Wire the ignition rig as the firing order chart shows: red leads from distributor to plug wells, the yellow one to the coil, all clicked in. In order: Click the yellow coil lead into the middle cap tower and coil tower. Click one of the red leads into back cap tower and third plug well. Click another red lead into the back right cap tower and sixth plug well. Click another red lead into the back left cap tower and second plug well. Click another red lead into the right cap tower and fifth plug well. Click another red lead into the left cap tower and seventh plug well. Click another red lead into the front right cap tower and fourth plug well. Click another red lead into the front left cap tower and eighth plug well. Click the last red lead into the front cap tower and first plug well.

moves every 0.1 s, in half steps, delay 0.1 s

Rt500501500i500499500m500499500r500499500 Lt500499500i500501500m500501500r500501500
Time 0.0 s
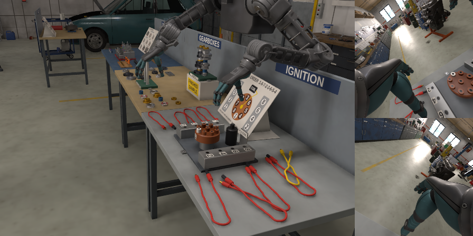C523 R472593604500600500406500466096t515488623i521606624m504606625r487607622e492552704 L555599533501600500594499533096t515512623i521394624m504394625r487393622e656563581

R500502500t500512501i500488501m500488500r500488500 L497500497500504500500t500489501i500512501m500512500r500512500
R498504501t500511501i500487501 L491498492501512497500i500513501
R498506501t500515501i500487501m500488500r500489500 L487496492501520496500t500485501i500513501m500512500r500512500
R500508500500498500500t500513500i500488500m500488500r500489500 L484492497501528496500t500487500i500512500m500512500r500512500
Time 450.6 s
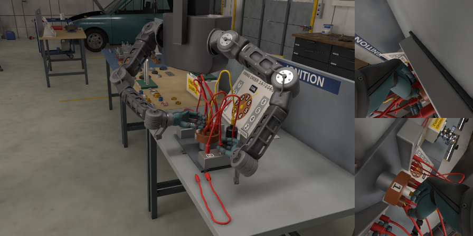C523 R533638559593514466534500594024t515527625i521566625m504566625r488567621e434606624 L551652534434513574425494434012t516466624i520438626m504438626r488444622e606579529

hold
hold
R509502495t500506500i500496500m500495500r500495500
R516506493
R515506495t500506500i500496500m500495500r500495500
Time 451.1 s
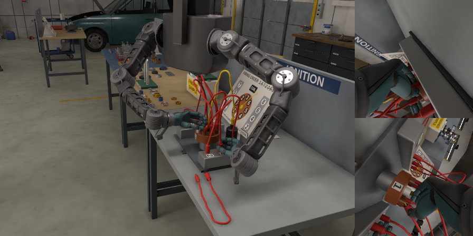C523 R533639558593514466534500594020t515530625i521564625m504564625r488564622e436606623 L551652534434513574425494434012t516466624i520438626m504438626r488444622e606579529

Rt500500499i500496500m500495500r500495500
Ri500496500m500495500r500495500
Ri500496500m500495500r500495500
Rt501500500i500496500m500495500r500495500
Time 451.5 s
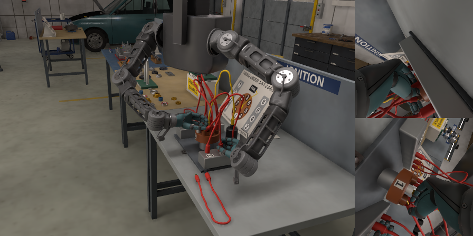C523 R535639558593514466534500594013t514531624i521559625m504557625r488558622e436606623 L551652534434513574425494434012t516466624i520438626m504438626r488444622e606579529

Rt501500500i500496500m500495500r500495500
Rt501500500i500495500m500495500r500495500
Ri500495500
Rt501506499i500498499m500499499r500497500
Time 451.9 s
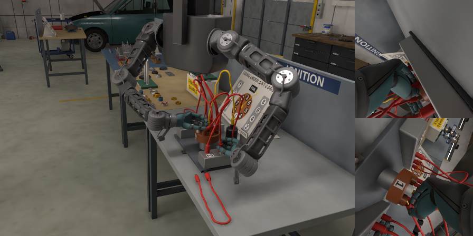C523 R535639558593514466534500594009t514530624i521556626m504552625r488552622e436606623 L551652534434513574425494434012t516466624i520438626m504438626r488444622e606579529

R504500499501500502500t501509498i500498498
R506502498504500507500t501511498i500496498m500499499r500497500
R508506498507500508500t501508499
R504512499t502506499i499494498
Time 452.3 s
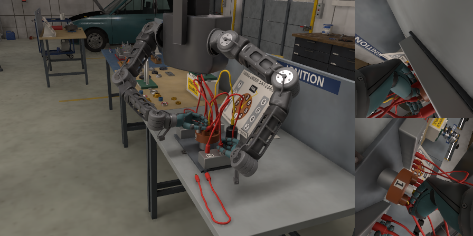C523 R535639558593517466534499594005t513533624i521557626m504551624r488549622e436605622 L551652534434513574425494434012t516466624i520438626m504438626r488444622e606579529

R502518499i499493498
R500520500t504504499
R498520501t506505499i500491497
R498518501t507506499m500499500
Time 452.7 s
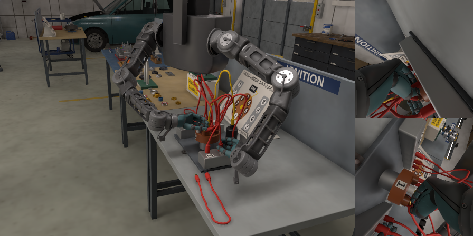C523 R536641558593518467534498594005t510534623i521557626m504550624r488548622e437606622 L551652534434513574425494434012t516466624i520438626m504438626r488444622e606579529

R496516501t509508498i500490496
hold
hold
Rt511509498
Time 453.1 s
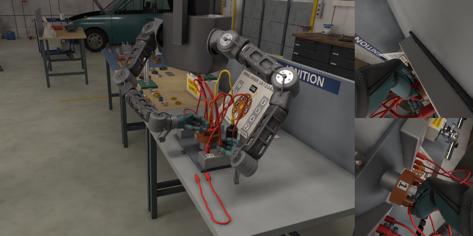C523 R536642558593518467534498594004t509534623i521557626m504549624r488548622e438606622 L551652534434513574425494434012t516466624i520438626m504438626r488444622e606579529

R496514501
hold
hold
R492516502
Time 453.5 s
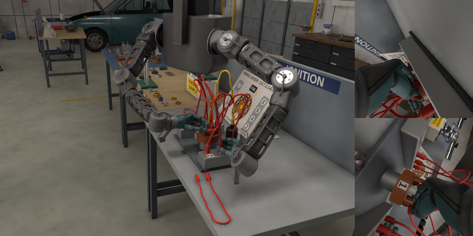C523 R536642558593518467534498594004t509534623i521557626m504549624r488548622e438606622 L551652534434513574425494434012t516466624i520438626m504438626r488444622e606579529

R489516504
R485516501
R484516497t510506499i499491497
R482518497t506506499i500494498
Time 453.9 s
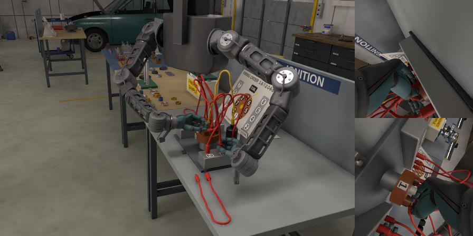C523 R535642557593517467534498594005t510534623i521558626m504550625r488548622e438606622 L551652534433513574425494434013t516466624i520438626m504439626r488444622e606579529

R479518501
R481516506
R480518511t503507499i500491498r500499500
R483518514t503508498i500490497m500497498 Lt502473489i500518493r500502500
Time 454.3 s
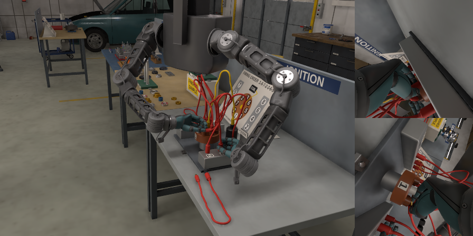C523 R534642557593517467534498594005t513535624i520558626m504551625r488548622e437606622 L551652534433513574425494434013t516466624i520438626m504439626r488444622e606579529

R489518516t503509498i500490497
R494518515t504511497i500489497m501495499
R497518511t504512496i500490496
R500520506t504515495i500490496m501496498
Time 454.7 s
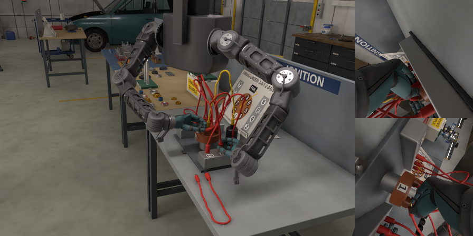C523 R534642559593517466535498594003t511534624i520554626m504550625r488547622e436607623 L551652534434513574425494434013t516466624i520438626m504438626r487444622e606579529

R501520504t505516495i501490496m500496498
R498520501
R497520499t506517494i501489496m500494497
R494522500t506518494i500488495
